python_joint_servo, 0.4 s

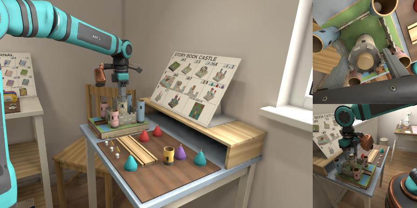R joints -47 -2 105 -1 76 -135, 460 419 150, 2 0 -100, 4 -100 0, 67. Camera 335 -547 415, 28 91 -29, 96 -28 4
arm.servo_j([-0.816, -0.027, 1.826, -0.018, 1.330, -2.359])
arm.gripper.move(0.067)

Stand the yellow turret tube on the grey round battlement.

arm.servo_j([-0.811, -0.038, 1.763, -0.018, 1.404, -2.365])
